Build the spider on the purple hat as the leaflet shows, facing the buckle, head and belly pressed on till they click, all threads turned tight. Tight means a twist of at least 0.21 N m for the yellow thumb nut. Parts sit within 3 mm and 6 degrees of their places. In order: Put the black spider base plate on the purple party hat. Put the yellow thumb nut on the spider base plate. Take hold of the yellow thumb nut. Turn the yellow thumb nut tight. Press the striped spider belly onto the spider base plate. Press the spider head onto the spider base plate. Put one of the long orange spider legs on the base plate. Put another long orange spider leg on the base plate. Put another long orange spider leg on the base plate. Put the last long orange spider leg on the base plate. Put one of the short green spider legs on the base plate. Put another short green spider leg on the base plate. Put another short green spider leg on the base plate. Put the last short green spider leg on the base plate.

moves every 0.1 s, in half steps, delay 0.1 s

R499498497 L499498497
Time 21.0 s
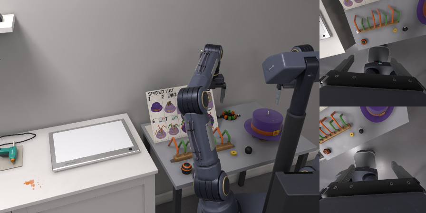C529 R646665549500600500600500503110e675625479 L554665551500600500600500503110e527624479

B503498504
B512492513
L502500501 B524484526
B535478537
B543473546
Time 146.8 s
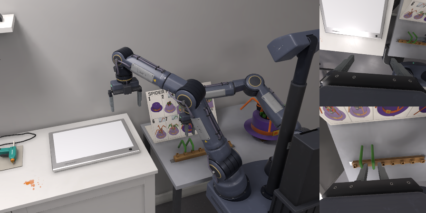C529 R540735586502600494594500535029e616663591 L463665538500600500593500537110e528629502

R503498499
hold
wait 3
R504498500
hold
hold
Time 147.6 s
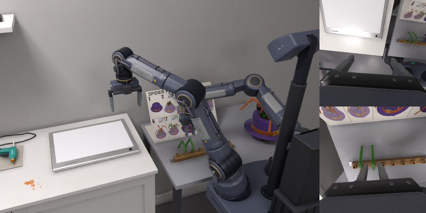C529 R540735587502600494594501535029e617663592 L462665538500600500593500537110e528629502

hold
R502522497
R503544495
R505550496
R504540498500500500471
R504524498
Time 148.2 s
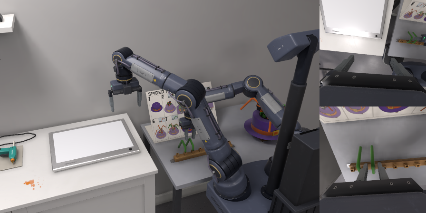C529 R540744586502600494594500535029e616666593 L462665538500600500593500537110e528629502

hold
hold
hold
hold
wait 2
R500474500
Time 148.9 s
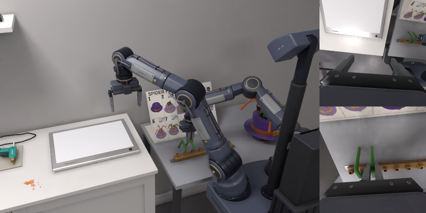C529 R541746586502600494594500535011e615667593 L462665538500600500593500537110e528629502

R503450502e508486498
R524444510502492501500
R548450520502482501500
R578450529502472501500
R601450541503464499500e596464524
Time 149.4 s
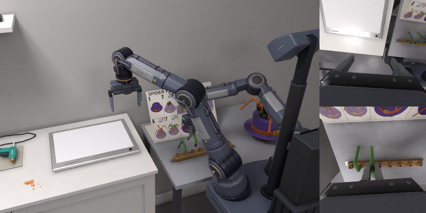C529 R547734589501600495590501543011e626659595 L462665538500600500593500537110e528629502

R614452547501458498500e608468522
R617456546500458500500e611472514
R619456547500458500500e615472505
R619458547502456501500e611476496
R619460547502456501500e609480487
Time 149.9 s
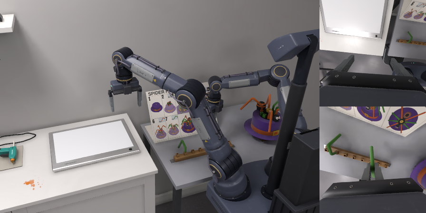C529 R577722601502600498568501574011e657651597 L463665538500600500593500537110e528629502

R618460549500456500500e604482480
R618460549500456500500e601484470
R617460546500458500500e595486464
R615462545502458501500e588488460
R618462549502456501500e581490456
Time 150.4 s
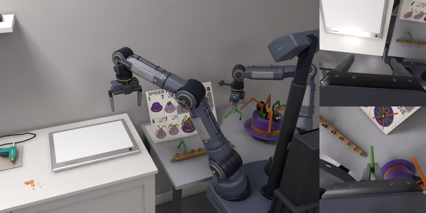C529 R609711614501600499533501594011e685646588 L463665538500600500593500537110e528629502

R616468548502458501500e571496457
R611474545500460500500
R588490533500466500500
R561506523500476500500
R530516512
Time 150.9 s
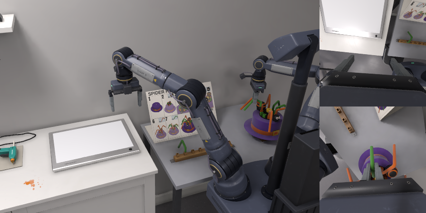C529 R636705625500600500498500600011e699646578 L463665538500600500593500537110e528629502

R510518504
R501512498
R501504498
R501500498
hold
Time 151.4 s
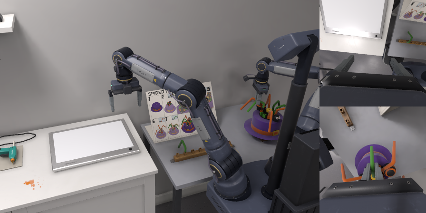C529 R638709627500600500496500600011e700646579 L463665539500600500593500537110e528629502

hold
hold
hold
R499500497
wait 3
R501504498500498500500
R500510500500496500500
R498516499
